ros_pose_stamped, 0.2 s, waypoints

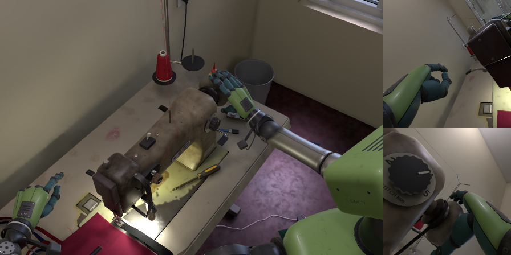R 776 74 947, 80 51 -33, 22 27 94, 96, tips 15 -24 116, 21 118 117, 4 118 118, -13 119 114, -28 115 94. L 450 593 961, 59 -19 -79, -75 23 -62, 0, tips 33 -78 95, 29 -110 121, 6 -40 64, -10 -37 59, -22 -37 54. Camera -173 336 1908, 64 -12 -76, -18 -98 1
right_pose: {position: {x: 0.7762, y: 0.0743, z: 0.9467}, orientation: {x: 0.352, y: 0.735, z: 0.491, w: 0.307}}
right_gripper: {position: 0.0960}
right_thumb: {thumb_x: 0.0151, thumb_y: -0.0242, thumb_z: 0.1163}
right_index: {index_x: 0.0208, index_y: 0.1177, index_z: 0.1168}
right_middle: {middle_x: 0.0040, middle_y: 0.1184, middle_z: 0.1184}
right_ring: {ring_x: -0.0125, ring_y: 0.1186, ring_z: 0.1145}
right_little: {little_x: -0.0282, little_y: 0.1154, little_z: 0.0939}
left_pose: {position: {x: 0.4499, y: 0.5926, z: 0.9615}, orientation: {x: -0.559, y: 0.762, z: -0.266, w: 0.191}}
left_gripper: {position: 0.0000}
left_thumb: {thumb_x: 0.0327, thumb_y: -0.0777, thumb_z: 0.0948}
left_index: {index_x: 0.0289, index_y: -0.1099, index_z: 0.1212}
left_middle: {middle_x: 0.0055, middle_y: -0.0400, middle_z: 0.0641}
left_ring: {ring_x: -0.0096, ring_y: -0.0375, ring_z: 0.0588}
left_little: {little_x: -0.0218, little_y: -0.0372, little_z: 0.0544}

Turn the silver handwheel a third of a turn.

right_pose: {position: {x: 0.7785, y: 0.0771, z: 0.9523}, orientation: {x: 0.371, y: 0.757, z: 0.458, w: 0.282}}
right_thumb: {thumb_x: 0.0151, thumb_y: -0.0262, thumb_z: 0.1153}
right_index: {index_x: 0.0208, index_y: 0.1188, index_z: 0.1157}
right_middle: {middle_x: 0.0040, middle_y: 0.1194, middle_z: 0.1174}
right_ring: {ring_x: -0.0125, ring_y: 0.1205, ring_z: 0.1135}
right_little: {little_x: -0.0282, little_y: 0.1162, little_z: 0.0931}
left_pose: {position: {x: 0.4498, y: 0.5927, z: 0.9615}, orientation: {x: -0.559, y: 0.762, z: -0.266, w: 0.190}}
left_thumb: {thumb_x: 0.0331, thumb_y: -0.0782, thumb_z: 0.0945}
left_middle: {middle_x: 0.0055, middle_y: -0.0400, middle_z: 0.0642}
left_ring: {ring_x: -0.0094, ring_y: -0.0368, ring_z: 0.0593}
left_little: {little_x: -0.0217, little_y: -0.0372, little_z: 0.0550}
